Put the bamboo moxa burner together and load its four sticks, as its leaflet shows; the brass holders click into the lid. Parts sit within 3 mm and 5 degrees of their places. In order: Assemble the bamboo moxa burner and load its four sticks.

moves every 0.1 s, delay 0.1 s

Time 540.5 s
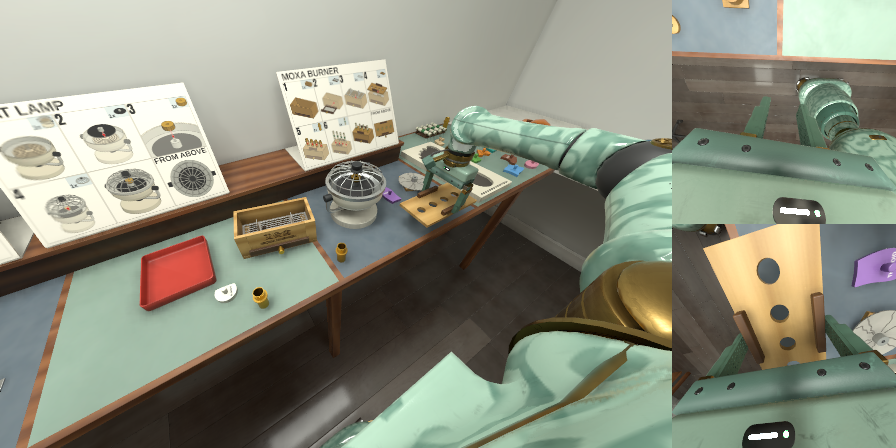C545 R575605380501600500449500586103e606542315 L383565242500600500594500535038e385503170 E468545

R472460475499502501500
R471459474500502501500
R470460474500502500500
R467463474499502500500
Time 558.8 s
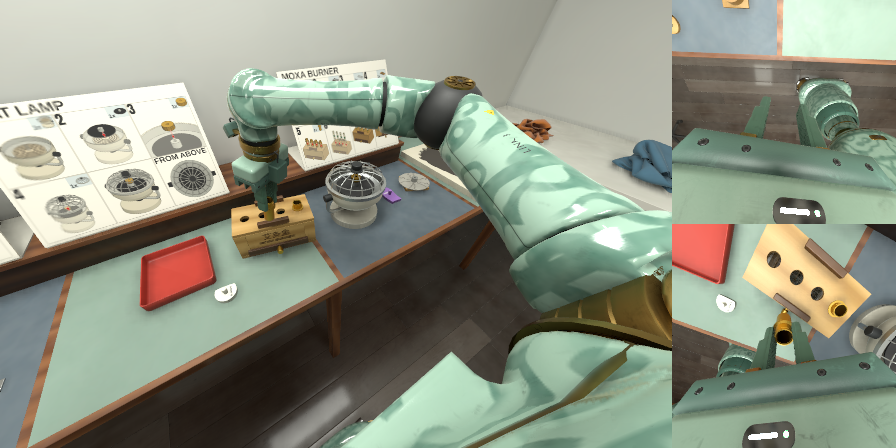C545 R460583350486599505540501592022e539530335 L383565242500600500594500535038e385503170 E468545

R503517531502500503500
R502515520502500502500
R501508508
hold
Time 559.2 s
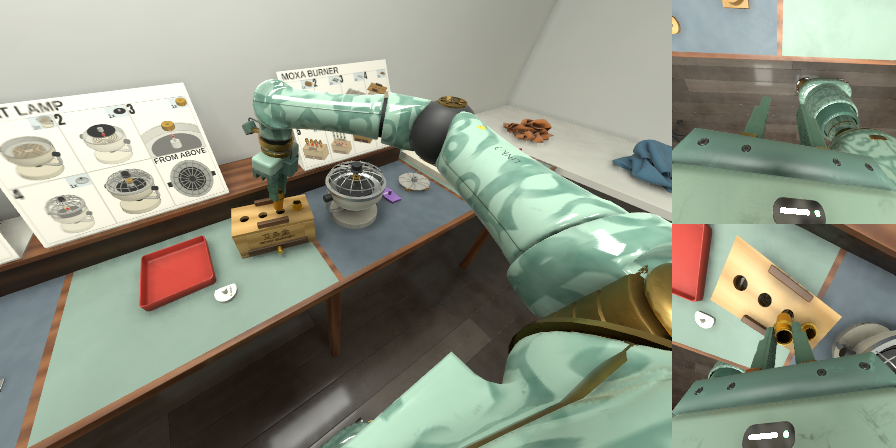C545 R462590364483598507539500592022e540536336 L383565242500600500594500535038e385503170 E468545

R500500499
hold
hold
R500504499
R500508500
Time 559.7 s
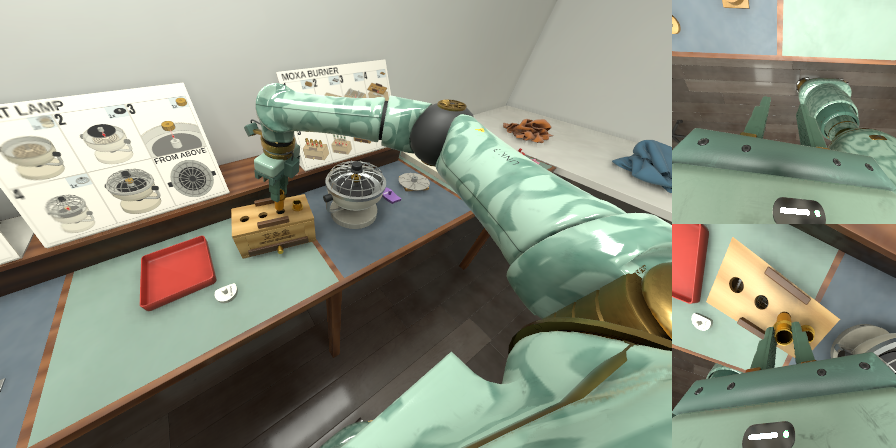C545 R462591365482598508539500592022e540537336 L383565242500600500594500535038e385503170 E468545

R500508500501500500500
R500505500
R500503500498500496500
R499502500496500491500
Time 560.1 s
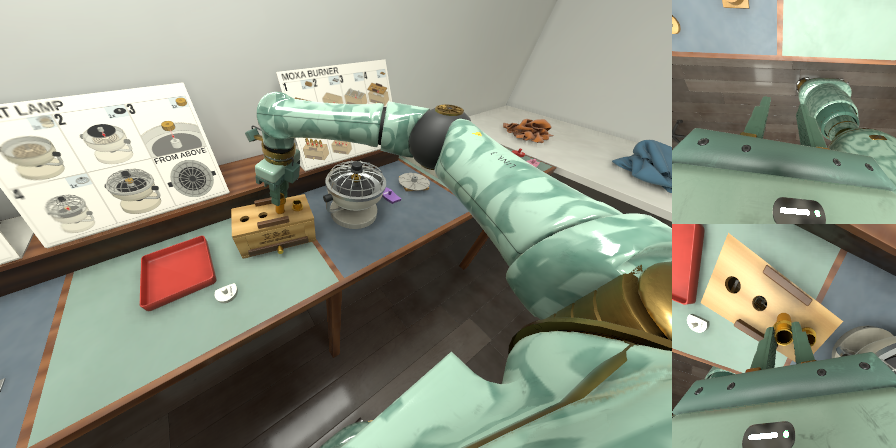C545 R461594365482598509539499592022e540539336 L383565242500600500594500535038e385503170 E468545

R496501501495500488500
R496502502495500488500
R498506501498500492500
R499511500
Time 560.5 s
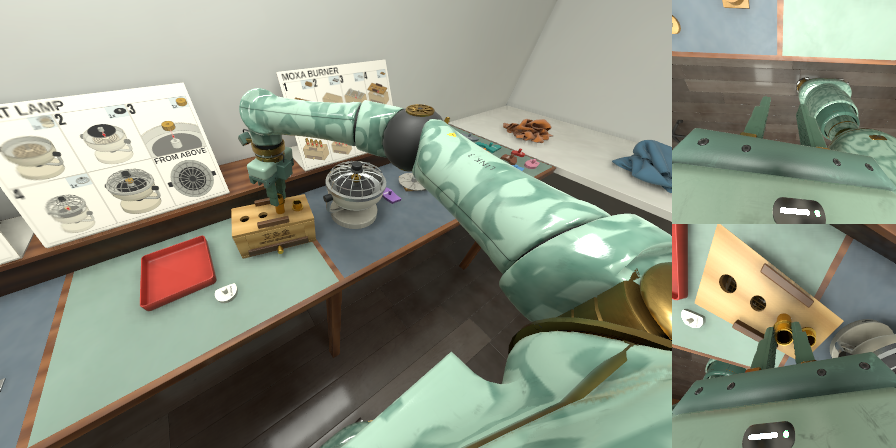C545 R460595365498600501539500592022e527538333 L383565242500600500594501535038e385503170 E468545

R500514500
R501514500
R501513500
R500511499
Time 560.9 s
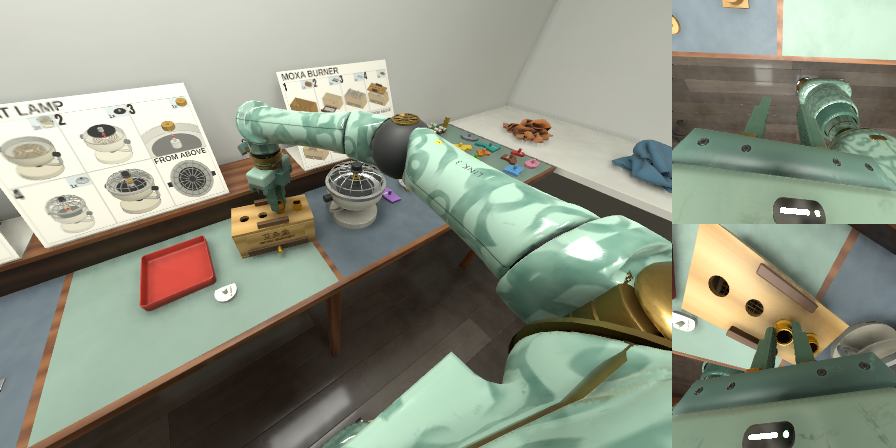C545 R460601365501600501539499592022e524541332 L383565242500600500594500535038e385503170 E468545

R500509499
R500510499
R500510500499500500500
R500508500
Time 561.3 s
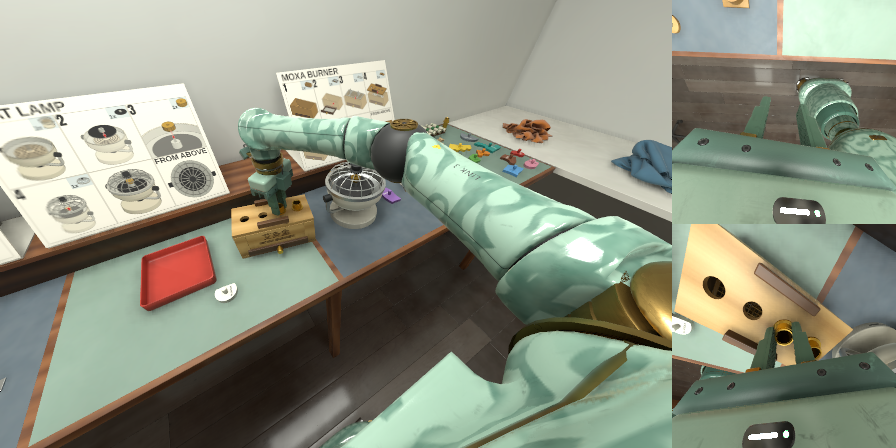C545 R460603366500600502539498592022e524543333 L383565243499600500594500535038e385503171 E468545

R500504500
R500500500
R500499500
hold
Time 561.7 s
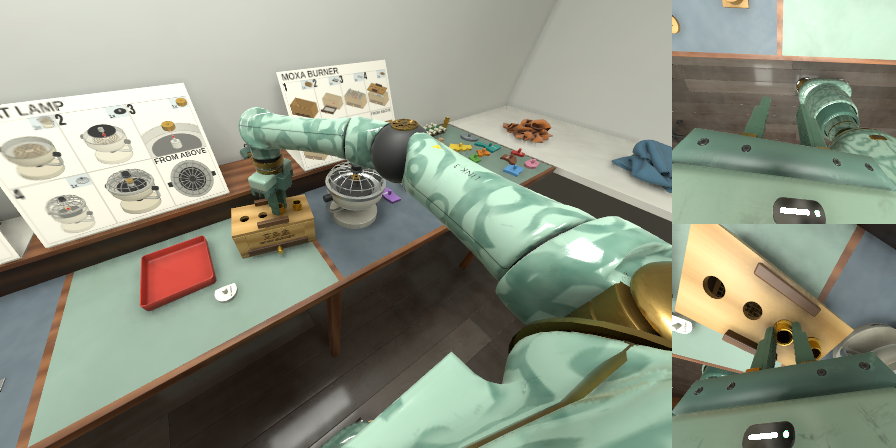C545 R460603365500600500539500592022e525542332 L383565242500600500594500535038e385503170 E468545

hold
R500499499500500500513
hold
hold
R501500500
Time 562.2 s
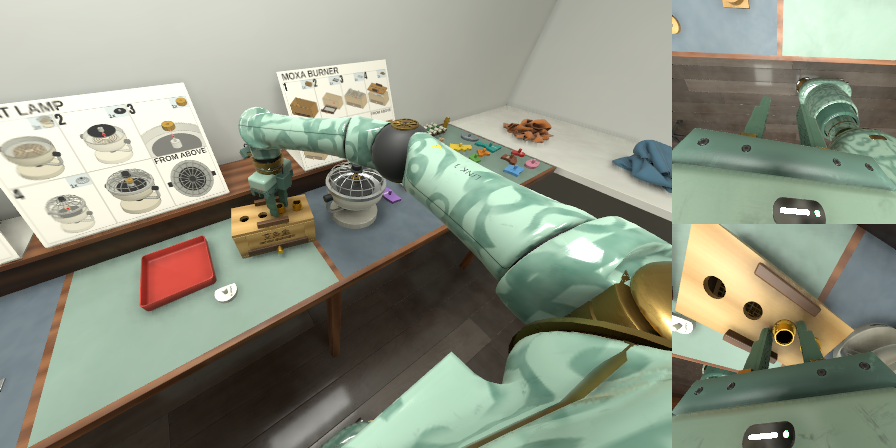C545 R460603365500600500539500592035e525542332 L383565242500600500594500535038e385503170 E468545

R502493500
R502480501
R511469504501503501500
R526466510502507502500
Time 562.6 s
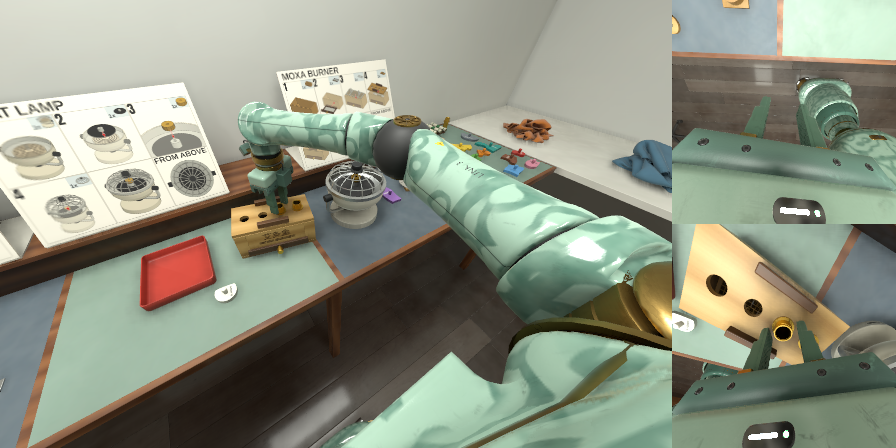C545 R460599365500600501539499592035e525540332 L383565242500600500594500535038e385503170 E468545

R536468514502509503500
R540468516501510504500
R541469516502510504500
R543469515502511504500e543482501
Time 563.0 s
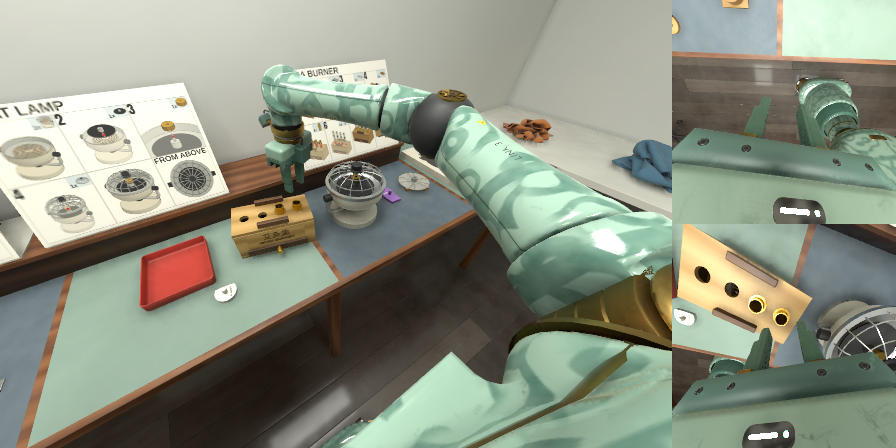C545 R474585371496600504550499586035e541533336 L383565242500600500594500535038e385503170 E468545

R545472514502511504500
R548475513502511504500
R550481511502511503503
R551485509503511503500
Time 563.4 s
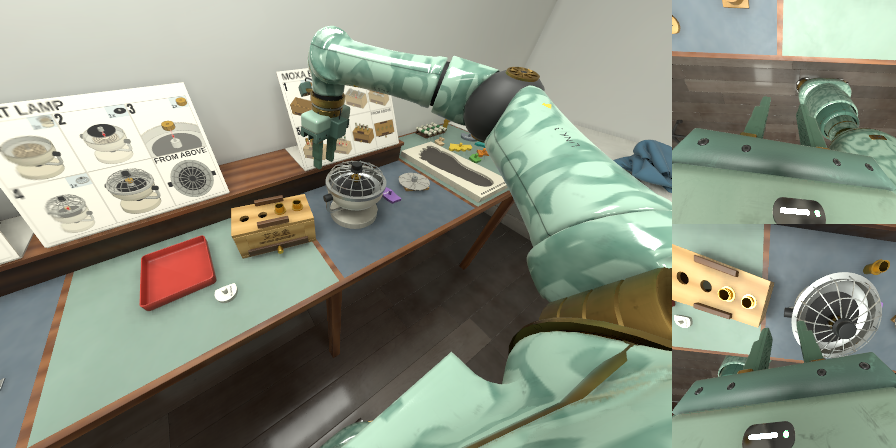C545 R493573378490599509564499577035e561527335 L383564242500600500594500535038e385503170 E468545

R552490507503510503500
R553495505503510503500
R554499505503511503503
R554502506503511503500
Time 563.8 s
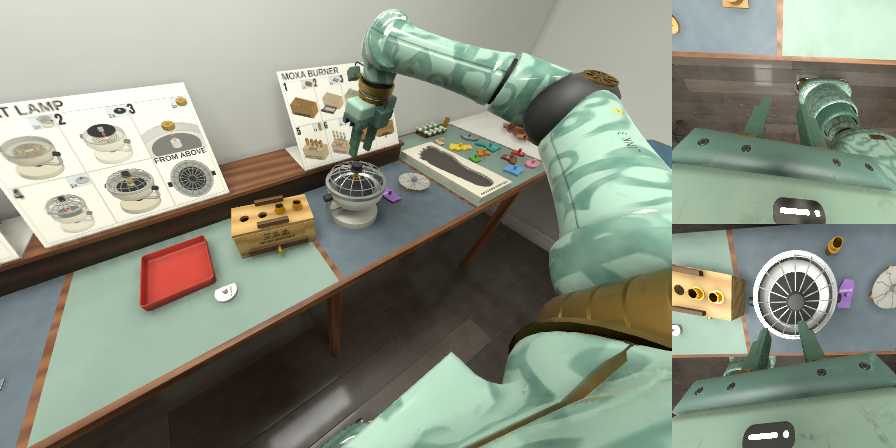C545 R516568382487598516575499566038e581528331 L383564242500600500594500535038e385503170 E468545

R552506509504511502500
R551511513504511502500
R548517517504511502500
R545522521504511502500
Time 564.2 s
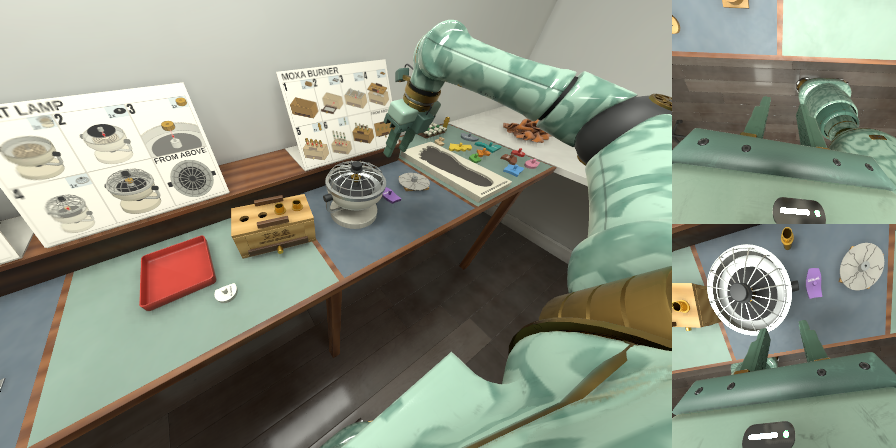C545 R539570386486596524586499552041e597532323 L383564242500600500594500535038e385503170 E468545

R541525525504511502503
R537528528505511502500
R534530530505511502500
R532531531505510501500
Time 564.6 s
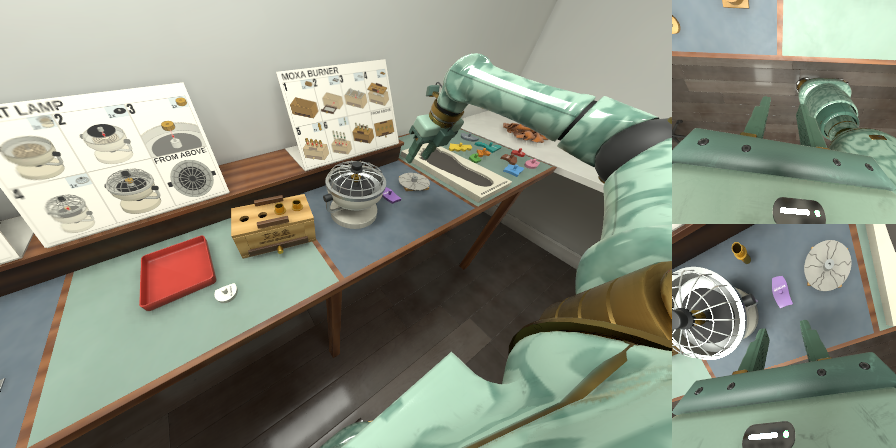C545 R557582397488594532593499537044e603537318 L383564242500600500594500535038e385503170 E468545

R531531531505510501500
R531532531505510501500e491505507
R527528527505509501500
R520519520504507501500
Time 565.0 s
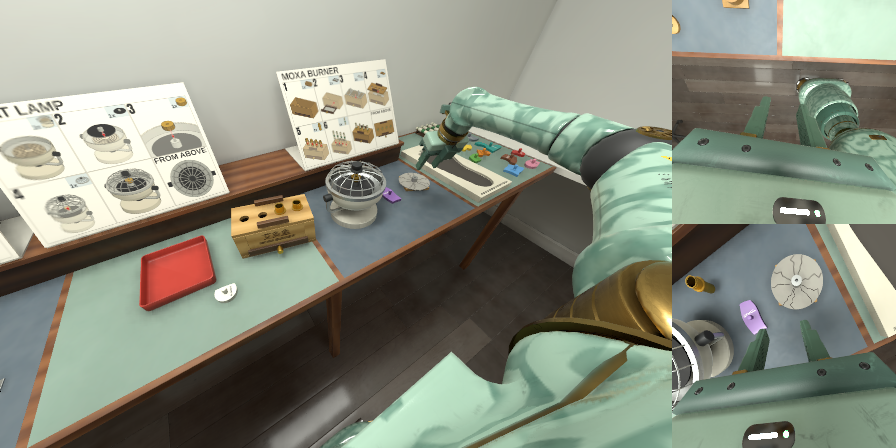C545 R572596410492592539598500522044e600540320 L383564242500600500594500535038e385503170 E468545

R512512512503504501500
R504505505502502500500
R500500501
R499499500500500500500
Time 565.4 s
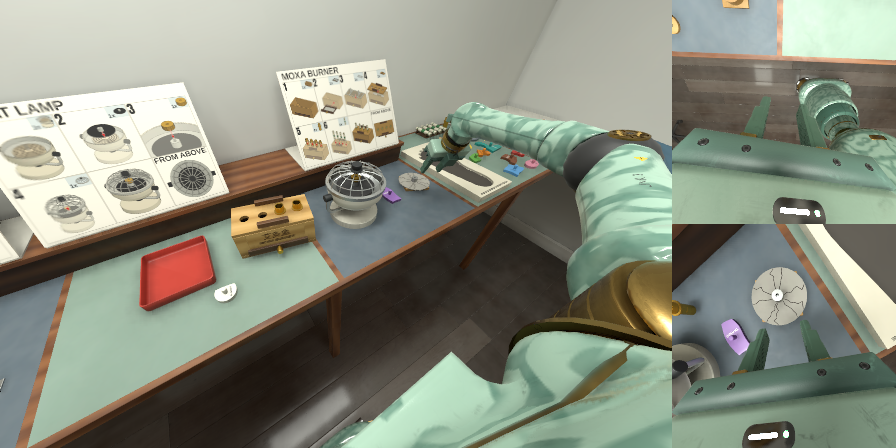C545 R578602416493590543599500515044e598542322 L383565242500600500594500535038e385503170 E468545

hold
hold
B500499500
B500497501
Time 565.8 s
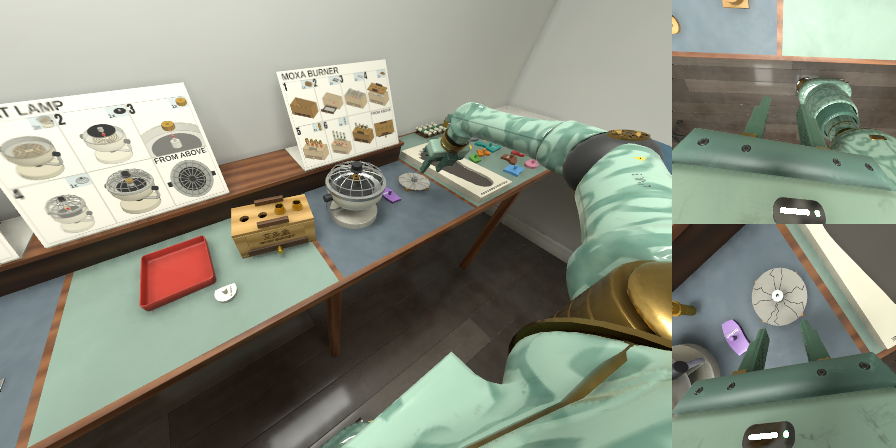C545 R578602416493590543599500515044e597542323 L383565242500600500594500535038e385503170 E468545

B500493502
B500489503
B500485504
B499482505
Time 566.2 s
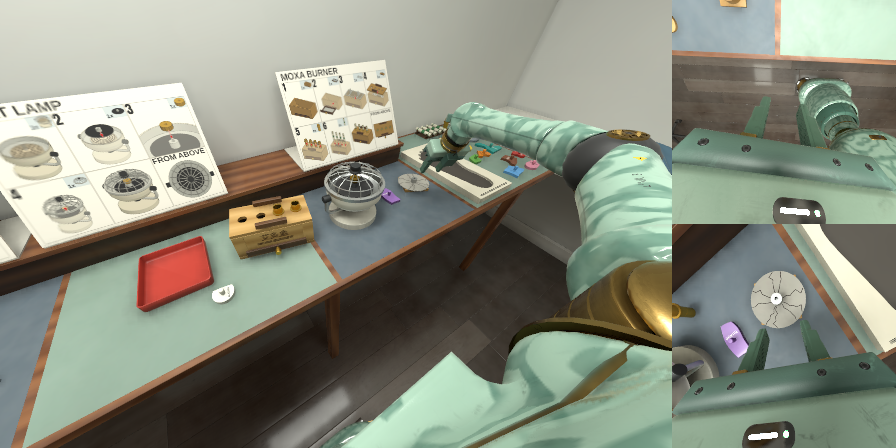C545 R578602417494590543599500515044e598542323 L383565242500600500594500535038e385503170 E468545

B499479506
B500475507
B500471508
B499468509
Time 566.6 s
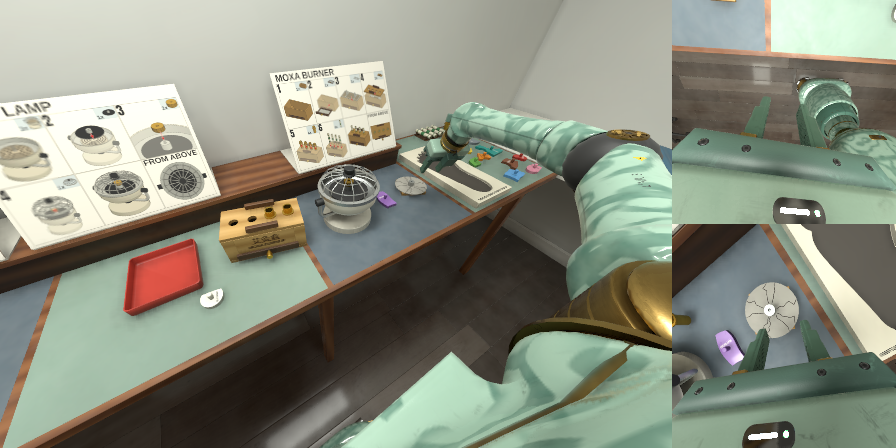C545 R578602417494590543599500515044e598542323 L383565242500600500594500535038e385503171 E468545

B499465509
B499461510
B499459511
B500456512
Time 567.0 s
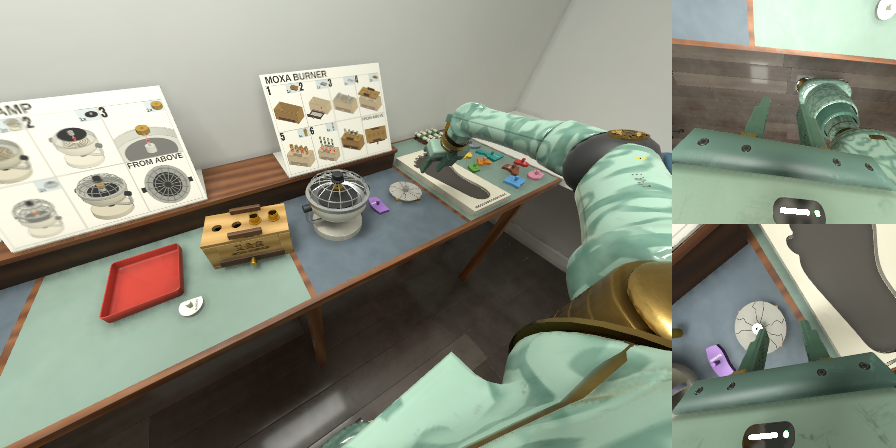C545 R578602417494590543599500515044e597542323 L383565242500600500594500535038e385503170 E468545

B500455513
B499451514
B499449514
B499447514
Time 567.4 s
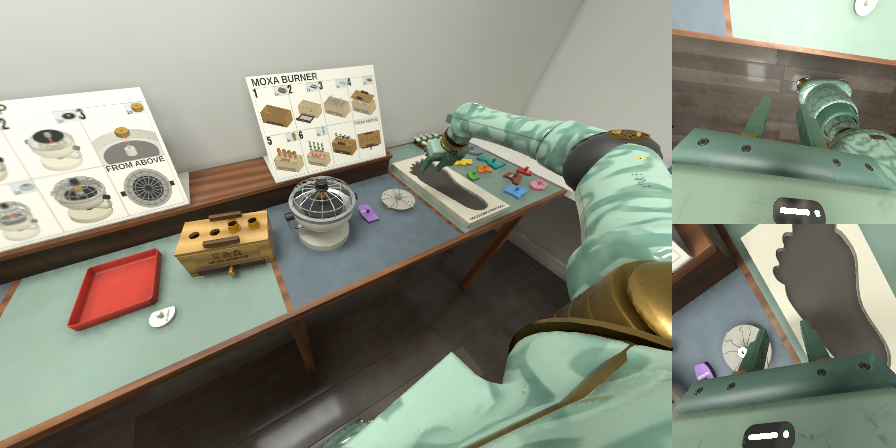C545 R578602417494590543599500515044e598542323 L383565242500600500594500535038e385503170 E468545

B499445514
B499443515
B500444515
B500441516
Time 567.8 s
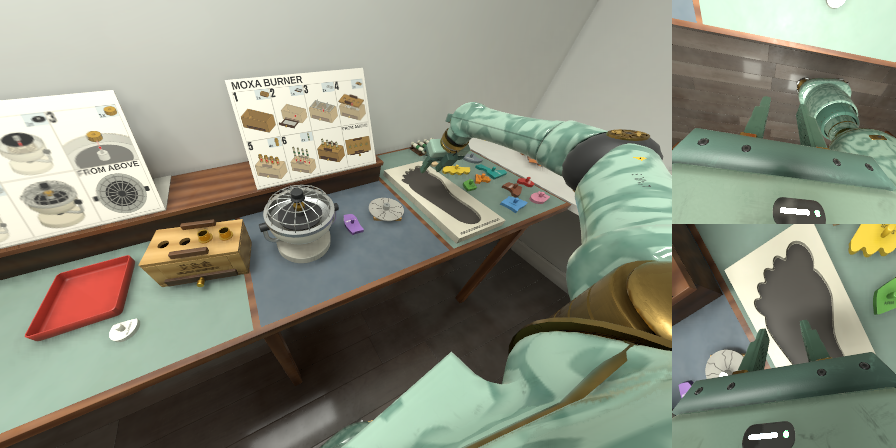C545 R577602416493590543599500515044e597542323 L383564242500600500594500535038e385503170 E468545

B499441516
B499441516
B499439517
B499439517
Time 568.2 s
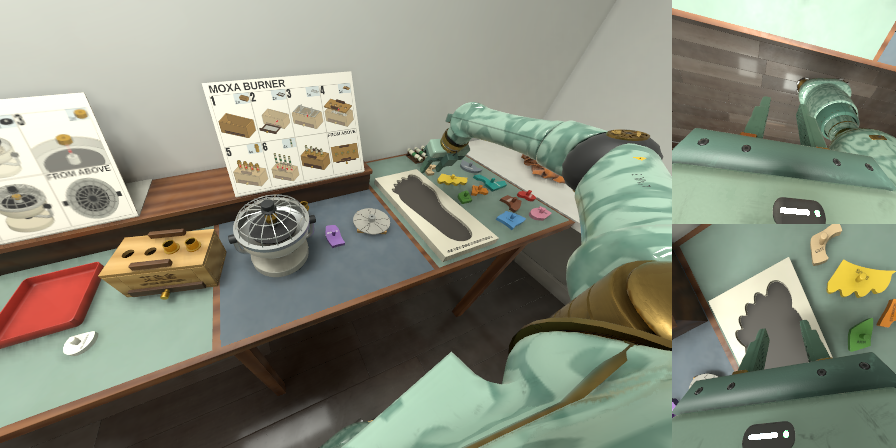C545 R578602417494590543599500515044e598542323 L383565242500600500594500535038e385503170 E468545

B499439517
B500440516
B500440516
B499441516
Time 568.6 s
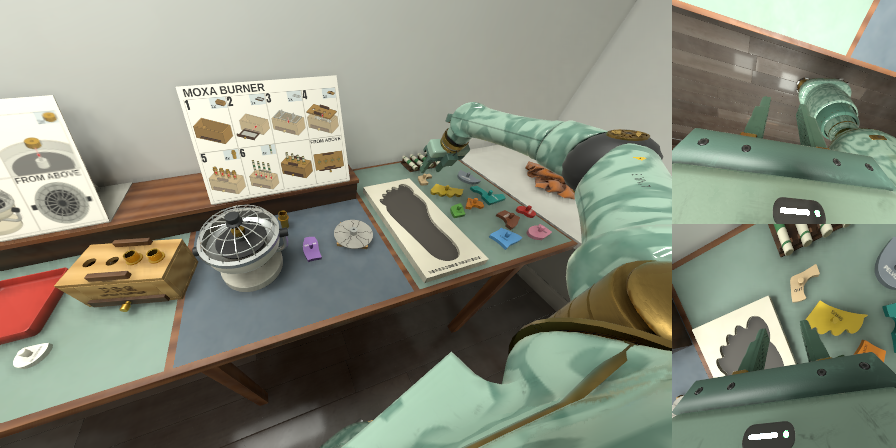C545 R577602417493590543599500515044e597542323 L383564242500600500594500535038e385503170 E468545

B499442516
B499444515
B499444515
B499447514
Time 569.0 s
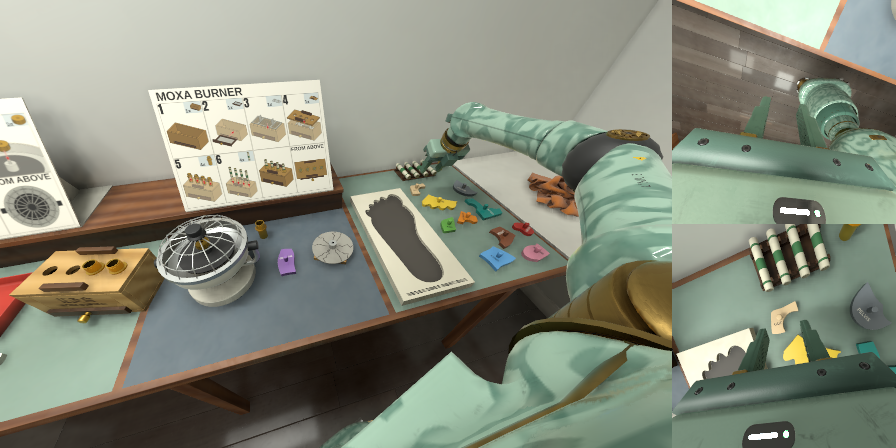C545 R578602417493590543599500515044e597542323 L383565242500600500594500535038e385503170 E468545

B500448514
B500450514
B499453513
B499454512
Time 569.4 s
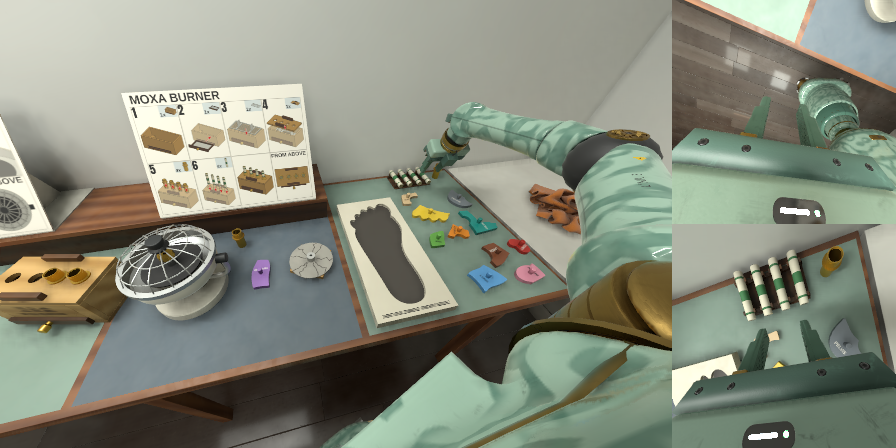C545 R577602416493590543599500515044e597542322 L383564242499600500594501535038e385503170 E468545

B499458511
B499460511
B500462511
B500467509
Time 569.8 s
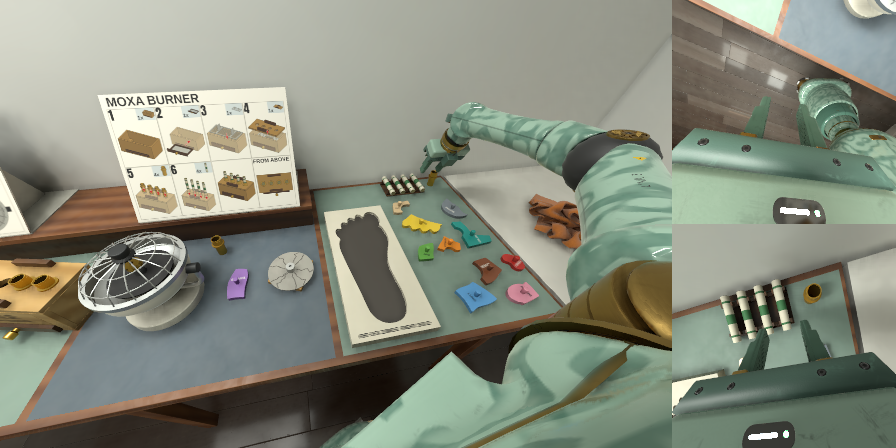C545 R578602417493590543599500515044e598542323 L383565242500600500594500535038e385503170 E468545

B499469508
B499472508
B500476507
B500480505
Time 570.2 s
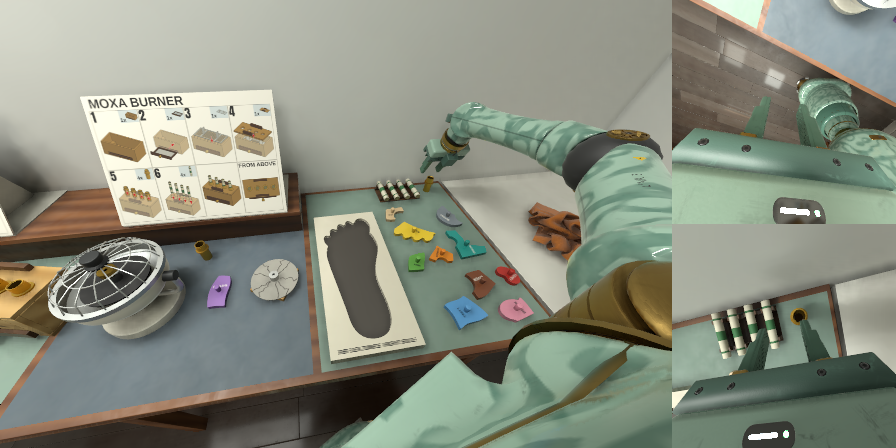C545 R577602416493590543599500515044e597542323 L383564242499600500594501535038e385503170 E468545

B499483504
B499487504
B500491503
B500494501
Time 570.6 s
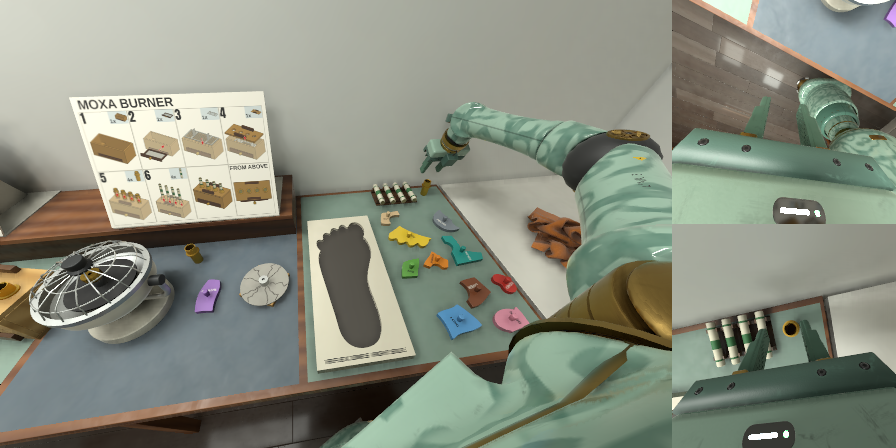C545 R577602416493590543599500515044e597542323 L383564242499600500594501535038e385503170 E468545

hold
hold
hold
hold
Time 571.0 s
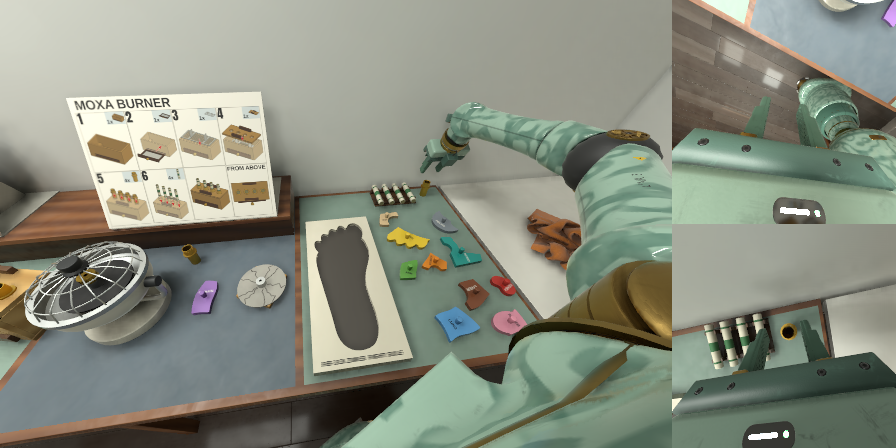C545 R577602416493590543599500515044e597542323 L383564242500600500594501535038e385503170 E468545

hold
hold
hold
R501509500
R502519501500500499500
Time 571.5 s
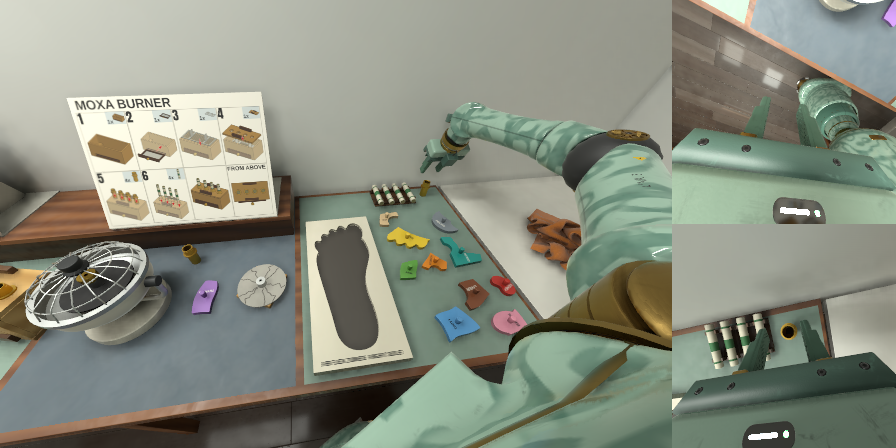C545 R578602416493590543599500515044e597542323 L383565242500600500594500535038e385503170 E468545

R502524501
R501524500
R500518500
R500512500
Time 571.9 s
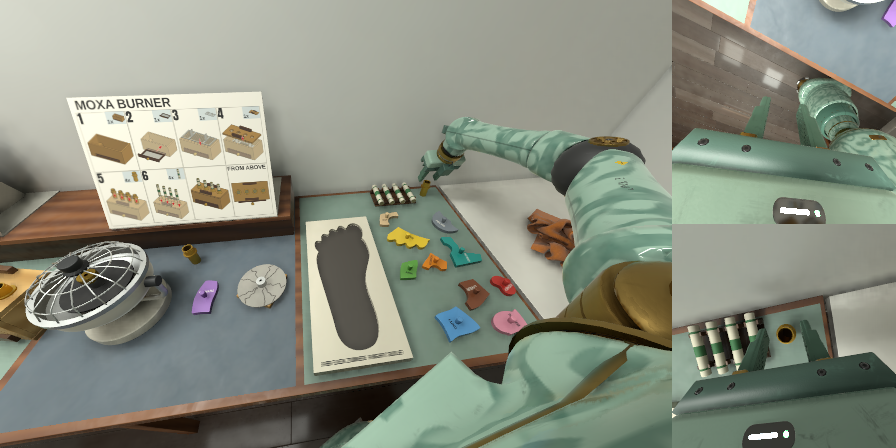C545 R578612417494590543599499515044e595546324 L383565242500600500594500535038e385503170 E468545

R500506499
hold
hold
hold
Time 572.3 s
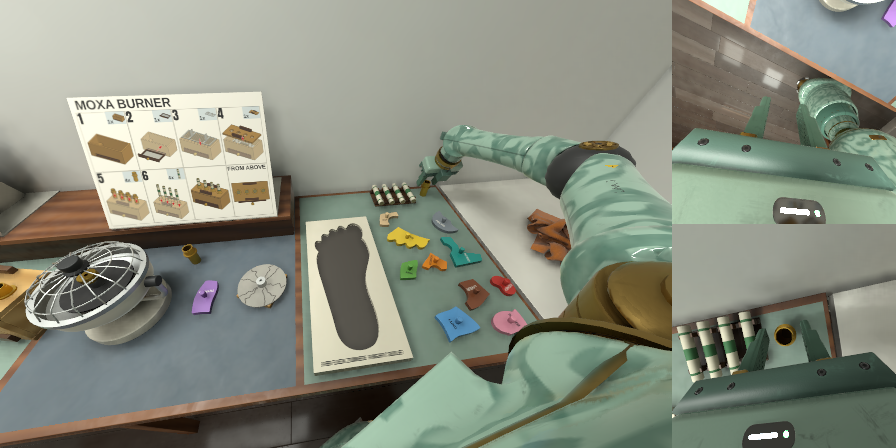C545 R578615417494590543599499515044e595547324 L383565242500600500594500535038e385503170 E468545

R500500500500500500460
R500500500500500500460
R500499500500500500460
R500499500500500500490
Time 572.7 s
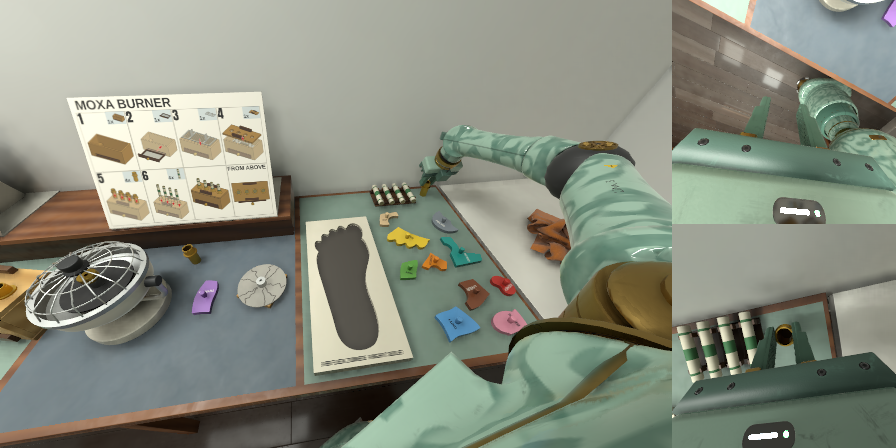C545 R578616417494590543599499515022e595547324 L383565242500600500594500535038e385503170 E468545

R500499500500500500490
R500499499500500500490
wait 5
R500487500
R499474499
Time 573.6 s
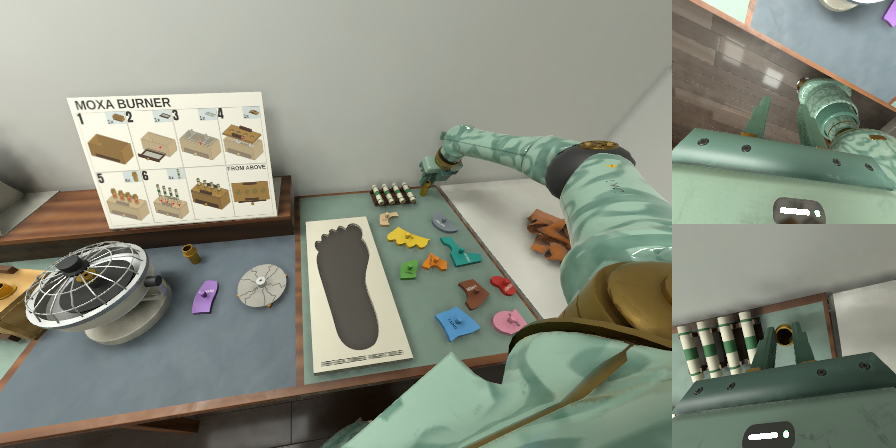C545 R578615417494590543599499515022e595547324 L383565242500600500594500535038e385503170 E468545

R491467493499500500500
R481466487498500500500
R469473481498500500500
R460482477498500500500
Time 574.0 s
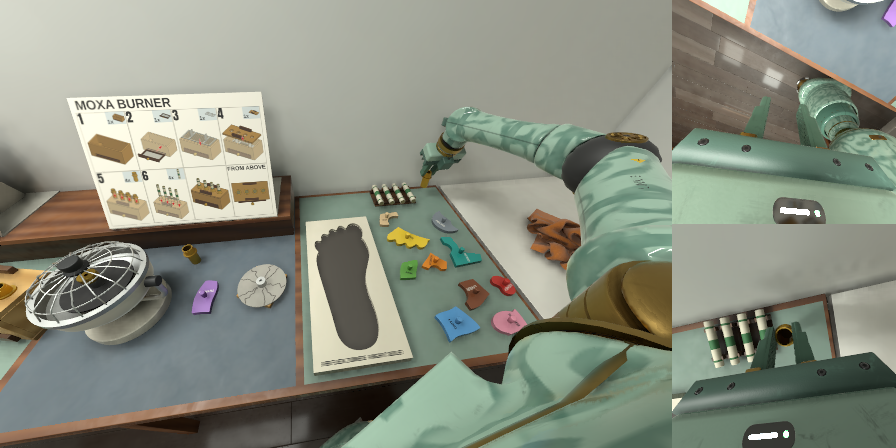C545 R574602414494591542599499515022e598543322 L383565242500600500594500535038e385503170 E468545

R456487474498500500500
R455488473497500500500e498492501
R456488474e493491506
R455488474498500500500
